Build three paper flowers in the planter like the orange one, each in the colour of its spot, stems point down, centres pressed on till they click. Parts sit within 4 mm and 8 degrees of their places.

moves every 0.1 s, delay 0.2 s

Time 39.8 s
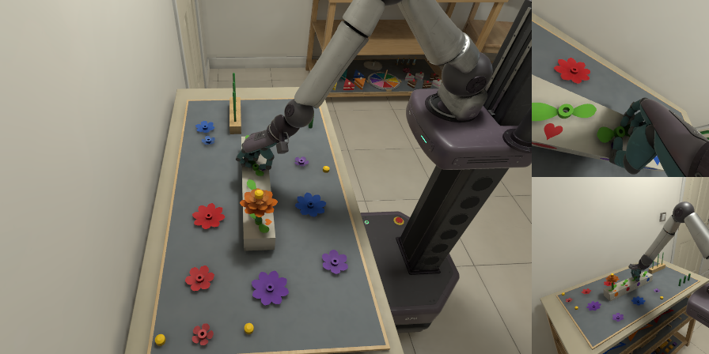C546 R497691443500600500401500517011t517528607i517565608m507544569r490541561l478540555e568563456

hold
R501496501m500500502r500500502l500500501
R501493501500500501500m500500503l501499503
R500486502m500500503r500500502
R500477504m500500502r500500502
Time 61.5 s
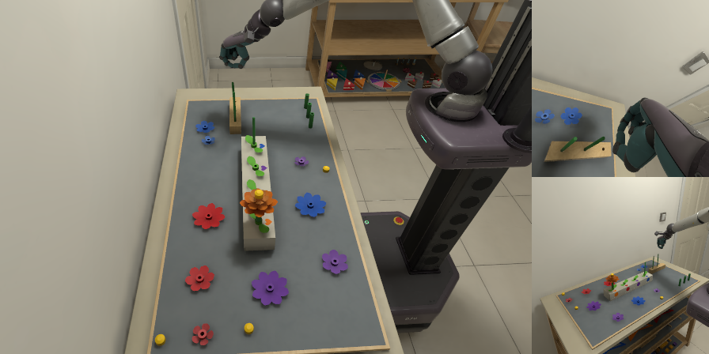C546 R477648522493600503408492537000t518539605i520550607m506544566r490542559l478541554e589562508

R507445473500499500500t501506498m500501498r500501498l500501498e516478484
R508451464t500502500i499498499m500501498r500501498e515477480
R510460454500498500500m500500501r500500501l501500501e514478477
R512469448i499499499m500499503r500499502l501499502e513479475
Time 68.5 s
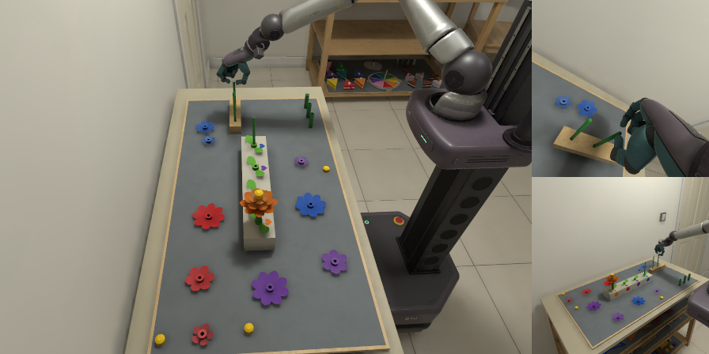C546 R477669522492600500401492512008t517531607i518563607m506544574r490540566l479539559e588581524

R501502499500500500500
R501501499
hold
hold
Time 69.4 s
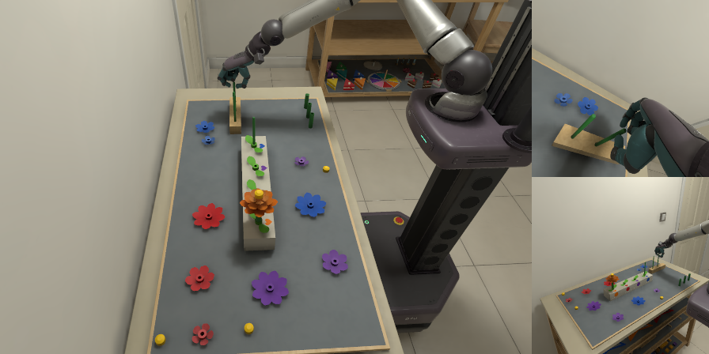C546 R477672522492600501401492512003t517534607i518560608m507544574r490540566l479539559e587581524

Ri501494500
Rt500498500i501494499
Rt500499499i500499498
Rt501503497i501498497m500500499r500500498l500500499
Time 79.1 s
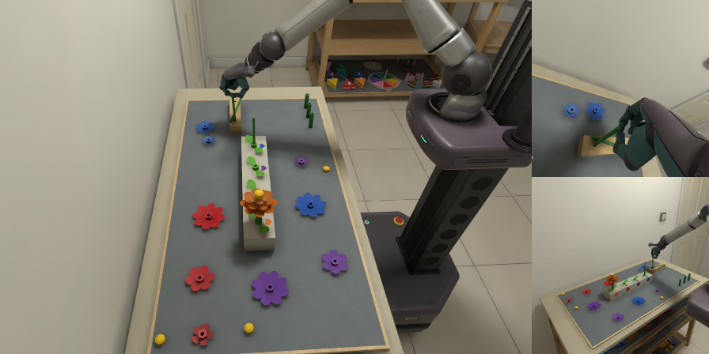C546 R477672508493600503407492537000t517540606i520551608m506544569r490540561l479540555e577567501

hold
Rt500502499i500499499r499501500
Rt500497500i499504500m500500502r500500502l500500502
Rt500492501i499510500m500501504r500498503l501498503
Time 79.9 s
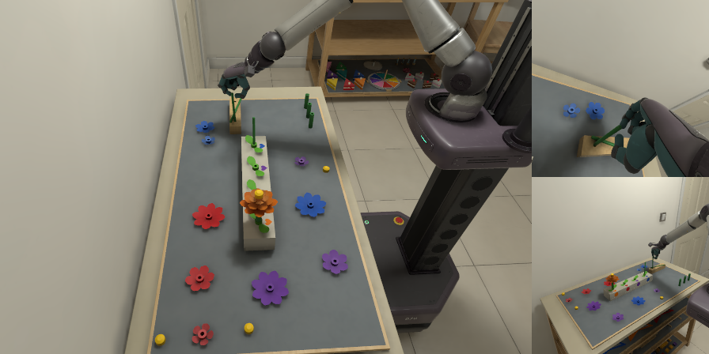C546 R477671508493600503407492537006t517532607i518561608m506545571r490539563l479539557e577567501

Ri500501500m500499501r500501501
R501499499m500499501r500501501
hold
Rm500500501
R501500499m500500501
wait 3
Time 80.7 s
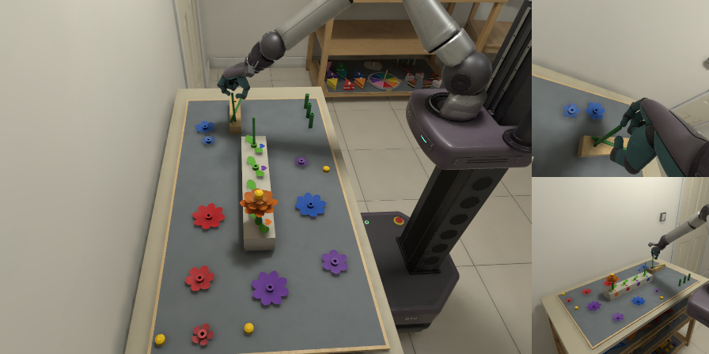C546 R477672508493600503407492537008t517530606i518564608m506544574r490540566l479539560e577567500

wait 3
R500499499
R499499498
R498499496
R499499496
R499499496
hold
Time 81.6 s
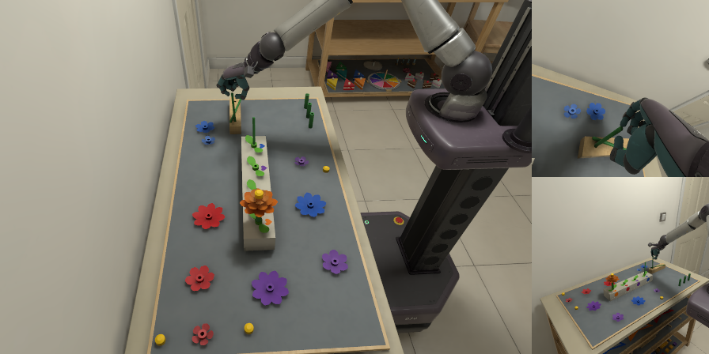C546 R477672507493600503407492537008t517530606i518564608m506544574r490540566l479539560e577567500

hold
R500500499
hold
hold
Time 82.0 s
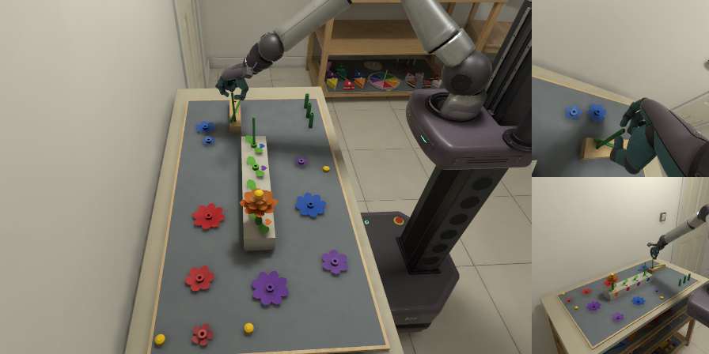C546 R476672506493600503407492537008t517530606i518564608m506544574r490540566l479539560e576567500

hold
Rt500505500i500495500
hold
Ri500495500
Rt501498500i501495500
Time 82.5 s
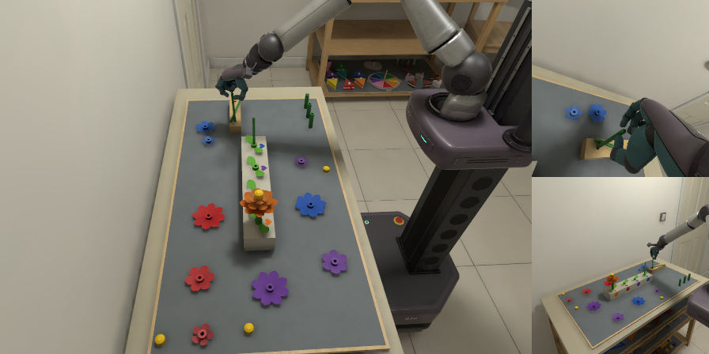C546 R476672506493600503407492537004t517533607i518561608m506544574r490540566l479539560e576567500

R501499500i501495500
Ri501495500
Rt500499500i501495500
Rt500502499i500499499
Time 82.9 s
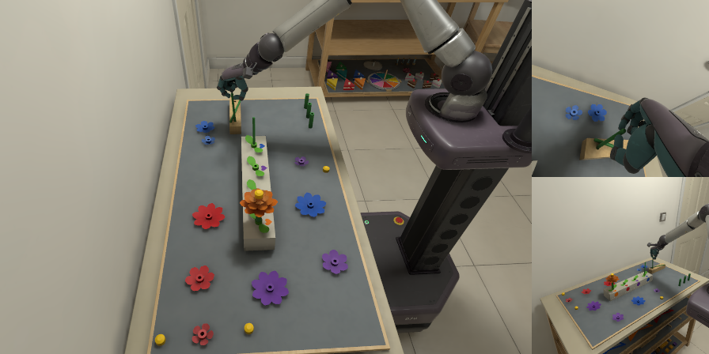C546 R476672506493600503407492537003t518531607i519555608m506544574r490540566l479539560e576567500

Rt500505498i500497498m500500497r500501498l500500498
Rt500506498r500500497l501500497
Rt500504499m500500497
Ri501496498m500500497r500500497l501500497
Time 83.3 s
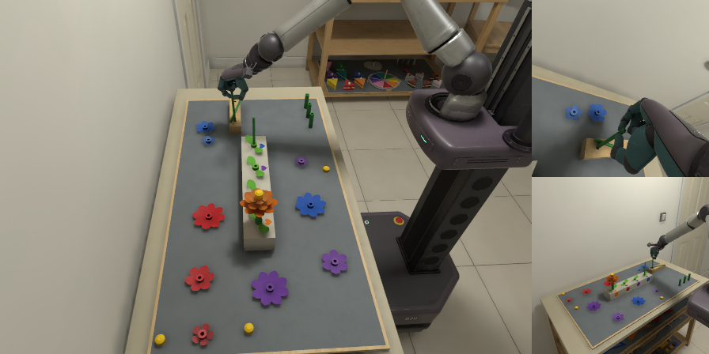C546 R476672506493600503407492537000t518534606i519553607m506544573r490540565l479539559e576567500

Rm500500497r500500497
Rm500500497l500500498
Rm500500497r500500497l500500498
hold
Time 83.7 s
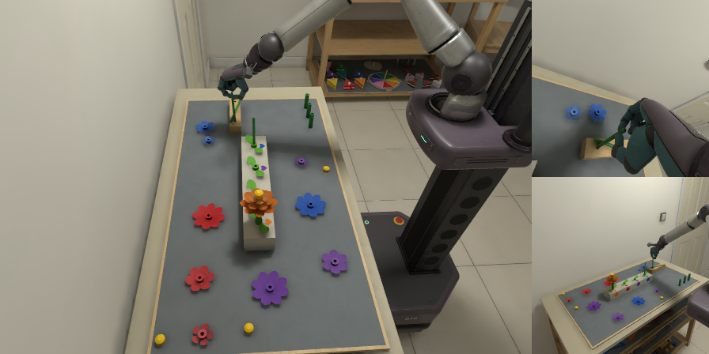C546 R476672506493600503407492537000t518534606i519553608m506544569r491540561l479539555e576567500

Rm500500497r499501498l500501498
hold
hold
Rm500501499r500502499l500501499
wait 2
R501497500t500503498
R501495500m500500499r500501499
R501491500t500504498l500501499
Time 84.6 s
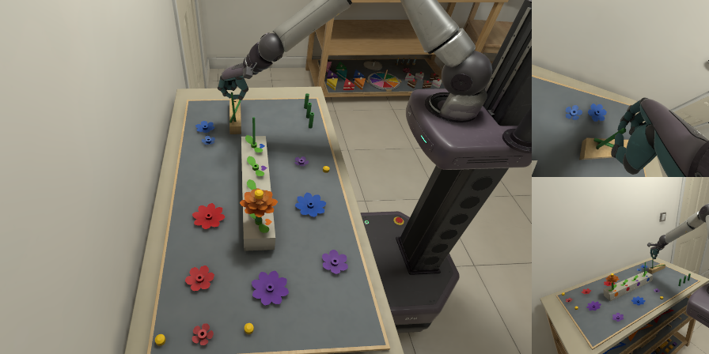C546 R476672506493600503407492537000t518534606i519553608m506545564r490542557l478541552e576567500

R501489499
R501487499
R501485499
R501484500
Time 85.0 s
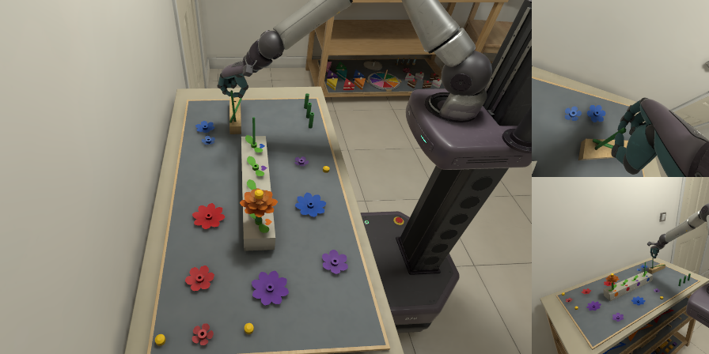C546 R476669506493600503407492537000t518535606i519553608m506545563r490543556l478542551e578566500

R501483500
R501485500
R501485499
R501480499
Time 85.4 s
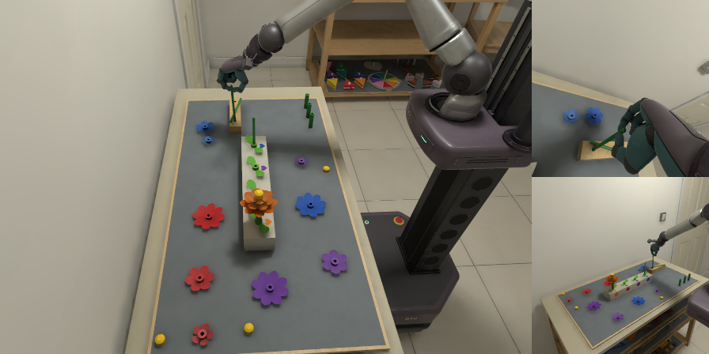C546 R476663506493600503407492537000t518535606i519553608m506545563r490543556l478542551e580564501

R502471497
R504460492
R505453483500499501500e517481492
R507452471500498501500e518478487
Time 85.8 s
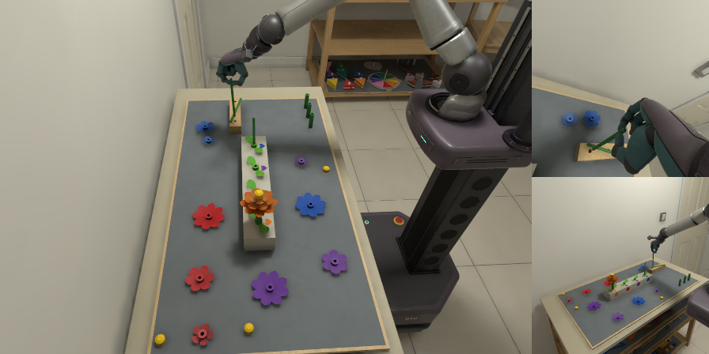C546 R476655505493600503407492537000t518535606i519553608m506545563r490543556l478542551e585561502

R510455460499497500500e517478484
R512462451499496500500
R513468446499496500500
R514476442499495500500
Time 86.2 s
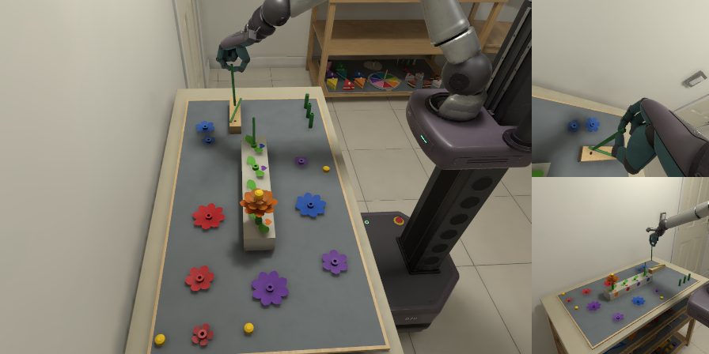C546 R479639494492600502407492535000t518535606i519553608m506545563r490543556l478542551e591553496

R514482440498495500500
R514488438498495500500
R515493438498495500500
R515498438498496500500
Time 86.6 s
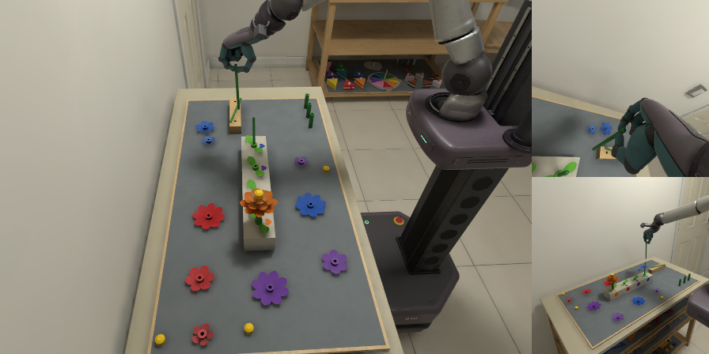C546 R483630473491600500405492529000t518535606i519553608m506545563r490543556l478542551e595547489

R515502438498495500500e497494476
R515507438498495500500e494496476
R514511439499495500500e491499477
R514517441499496500500e487503479
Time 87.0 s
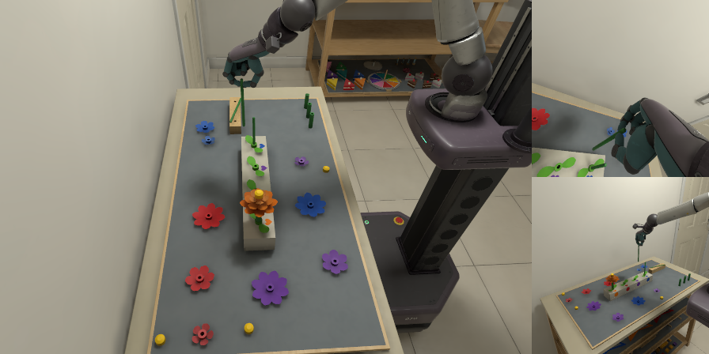C546 R488630450491600498403492524000t518535606i519553608m506545563r490543556l478542551e594545481

R513523444499496501500
R512529453498496501500
R510531462
R507528475499498500500
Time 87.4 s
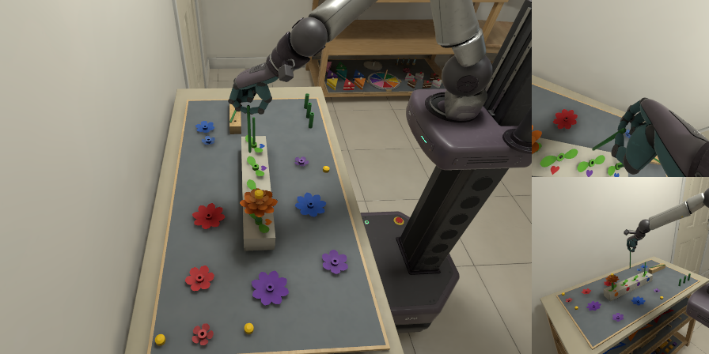C546 R493637429491600496402492519000t518535606i519553608m506545563r490543556l478542551e589546473

R504523485
R502517494
R502512498
R502507500
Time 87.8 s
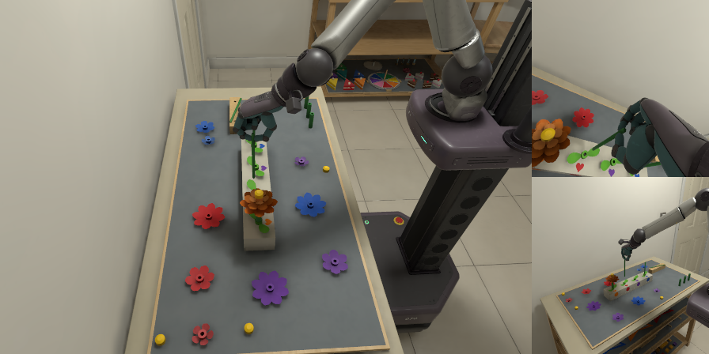C546 R495646420491599495402492516000t518535606i519553608m506545563r490543556l478542551e584549469

R501504501
R501502501
hold
R501500501
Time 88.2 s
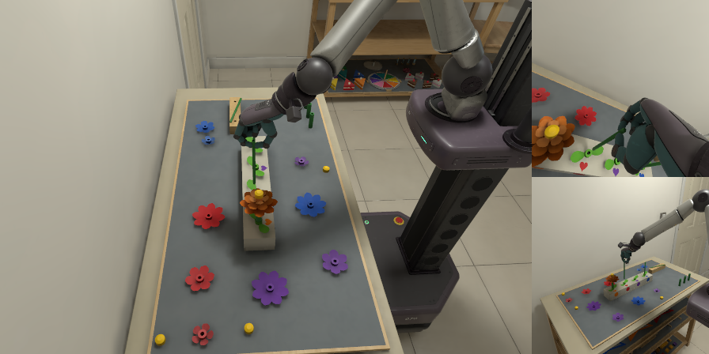C546 R495650419491599495402492516000t518535606i519553608m506545563r490543556l478542551e583550468

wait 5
R502502499
R504505498
R505507497501500500500
R505507498
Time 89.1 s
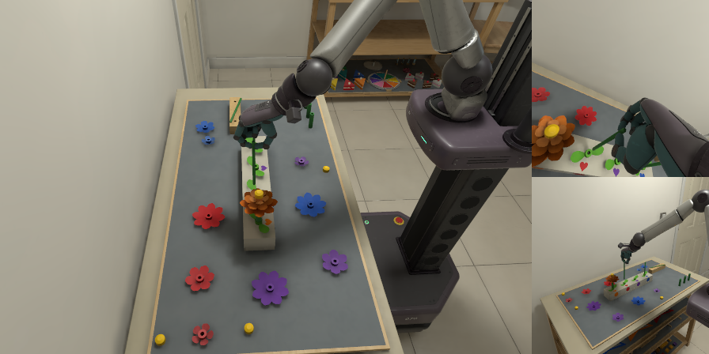C546 R495651419491599495402492516000t518535606i519553608m506545563r490543556l478542551e582550468

R504506499501500501500
R503504500
hold
hold
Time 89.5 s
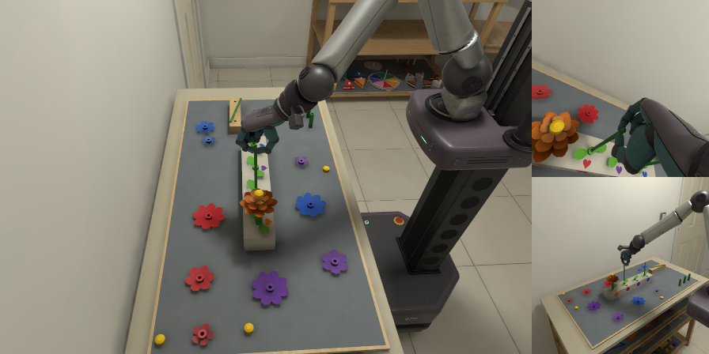C546 R497653418491599496402491516000t518535606i519553608m506545563r490543556l478542551e581551467

hold
hold
hold
R501499502
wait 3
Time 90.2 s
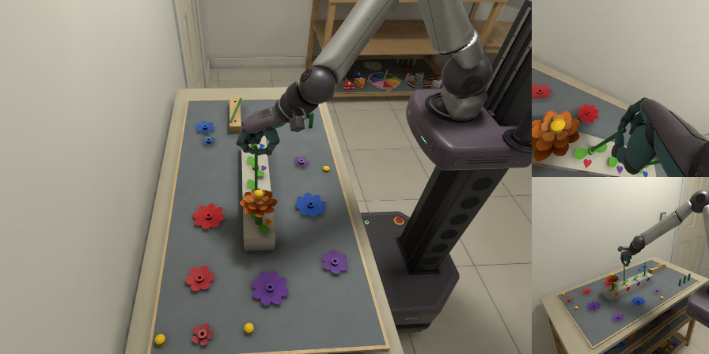C546 R497654418490599496402491516000t518535606i519553608m506545563r490543556l478542551e581551467

R501500501
R501501501
R501503500
R501504500
R501506500
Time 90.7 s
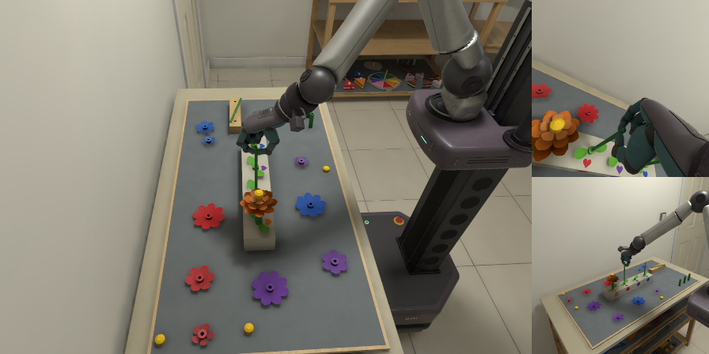C546 R497654418490599496402491516000t518535606i519553608m506545563r490543556l478542551e581551466

R501506501
R503506501
R503505500
R503505500
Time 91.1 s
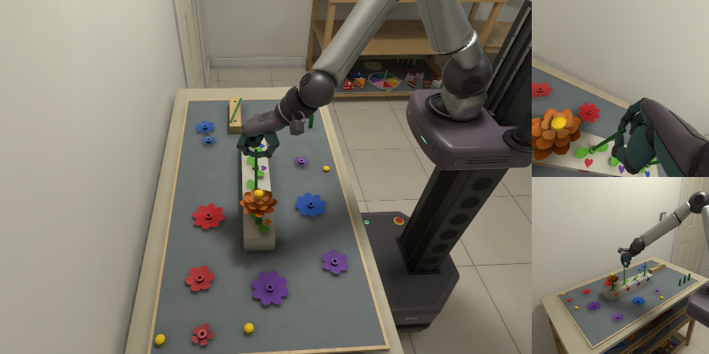C546 R497656418490599496402491516000t518535606i519553608m506545563r490543556l478542551e580552466

R502506501
R501506501
hold
hold
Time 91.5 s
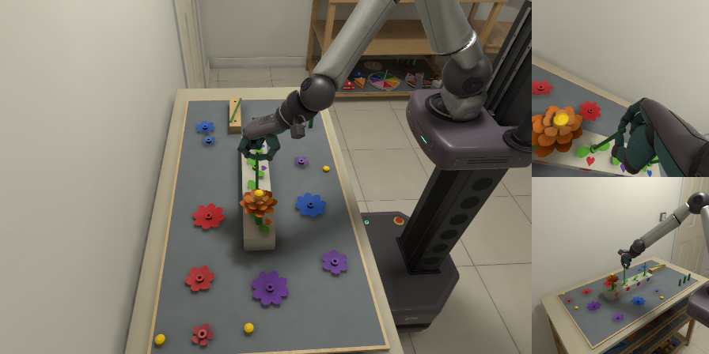C546 R497659418490599496402491516000t518535606i519553608m506545563r490543556l478542551e579553465

R501499501
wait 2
R501505501
R501511501
R502517501
R502519501
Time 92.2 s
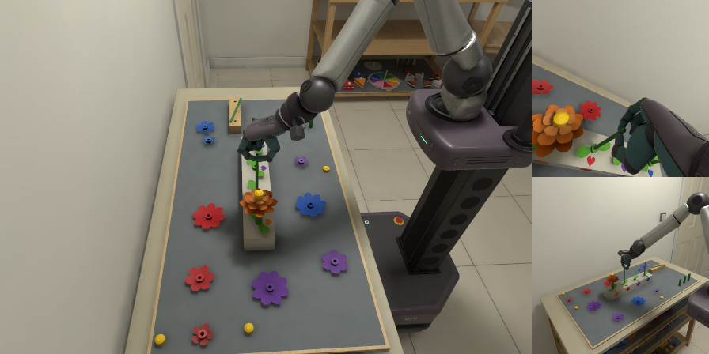C546 R497660418490599496402491516000t518535606i519553608m506545563r490543556l478542551e578554465

R501516501
R501511501
R501505501
hold
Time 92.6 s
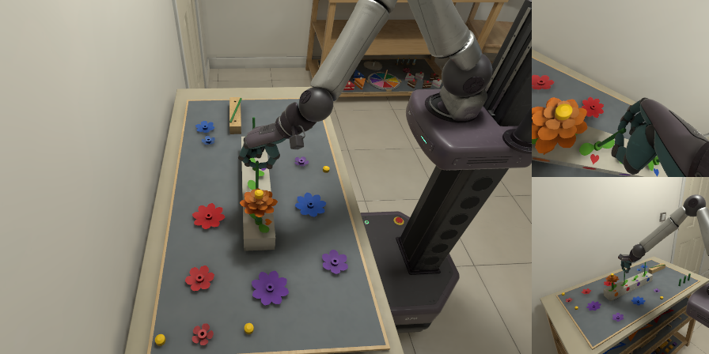C546 R497666418490599496402491516000t518535606i519553608m506545563r490543556l478542551e575556464

hold
Rt501502499
Rt500501500i500499500
Rt500499500i500501500
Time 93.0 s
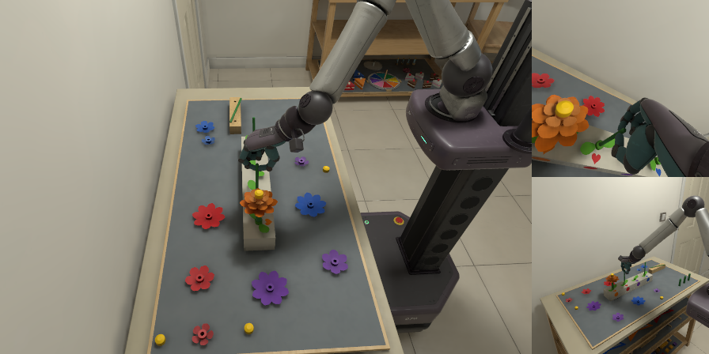C546 R498668418490599496402491516000t518535606i519553608m506545563r490543556l478542551e574557464

Rt500497500i500503500
Rt500494501i500505499
Rt500492501i499511499m500499505r500498504l501498502
Rt500497500i499508500m500498507r500499504l500499503
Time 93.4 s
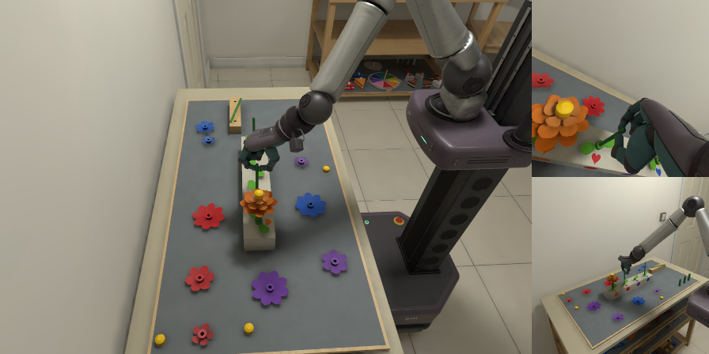C546 R497668418490599496402491516003t518532606i519555608m506545563r490543556l478542551e574557464

Rt500501499m500498508r500498506l501498505
Rm500500506r500500504
Rl500500502
R501498501i499500500m500501502r500500502l500500502
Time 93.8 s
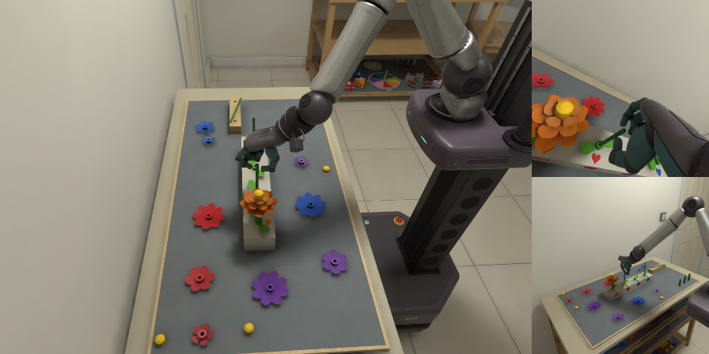C546 R497668418490599496402491516010t518528607i518564608m506543570r490542561l478540554e574557464

R501495501
R501490501m500500501r500500502l500500502
R501481501r500499502
R501473502l500500501
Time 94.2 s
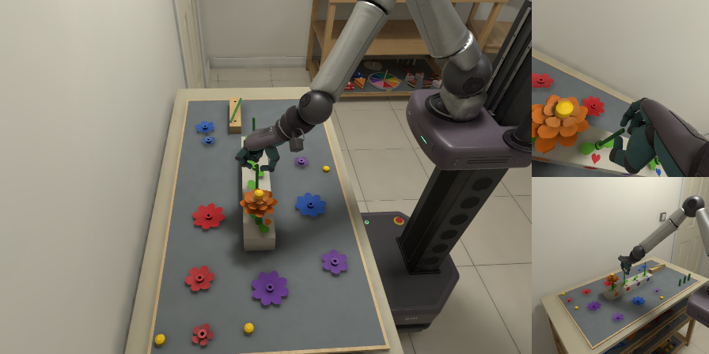C546 R497667418490599496402491516009t518530606i518564608m506544574r490541564l478540558e575556464

R499465508
R497463517500500499500l501499501
R494467532
R492475547501501498500
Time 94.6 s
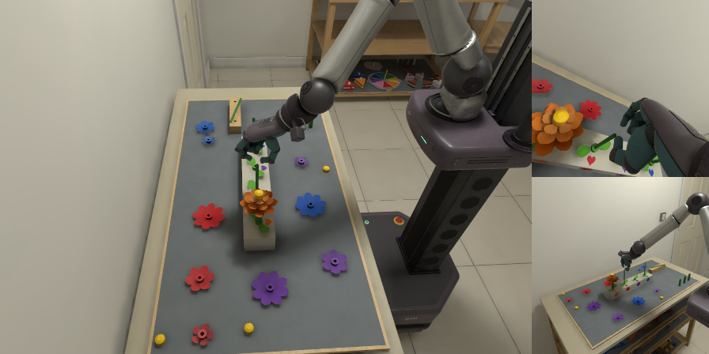C546 R497657419490599496402491516009t518530606i518564608m506543574r490540566l478540559e581551467

R489485557
R488494562
R488501563500500499500
R488505563501501498500
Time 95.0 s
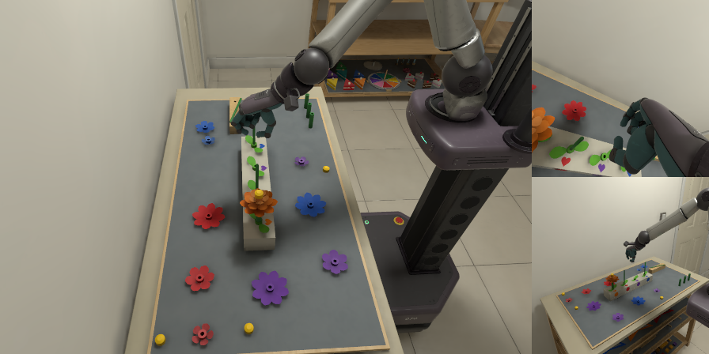C546 R494649436492600497402493517009t518530606i518564608m506543574r490540566l479539560e587548476

R488509562
R489513562501501498500
R489515562
R489517561500501498500
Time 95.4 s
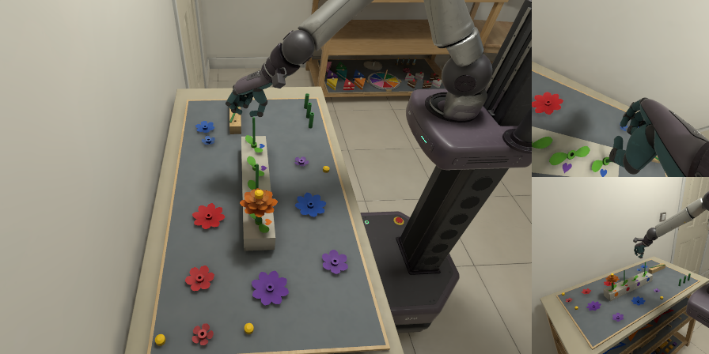C546 R490651455494600498402495518009t518530606i518564608m506543574r490540566l479539560e587550484

R489519560
R489522559501501499500
R490524557501500499500
R490526556501500499500
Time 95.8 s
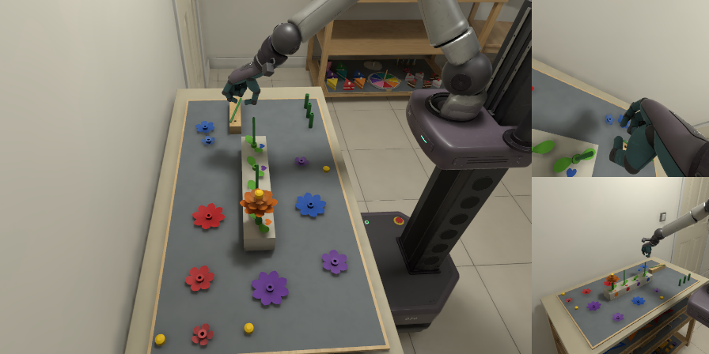C546 R485658480497600498402497519009t518530606i518564608m506543574r490540566l479539560e585559500

R490529555501501499500e492533531
R490532553501501499500e491535528
R491536549501501499500e491537525
R492538543e491538523
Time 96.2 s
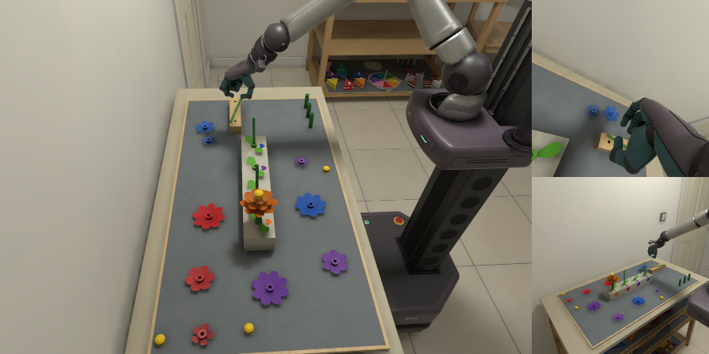C546 R481667499498600499402499519009t518530606i518564608m506543574r490540566l479539560e583568509

R494537533e491535518
R496533523500500500500e491529512
R499527513e492521506
R500520507501500500500
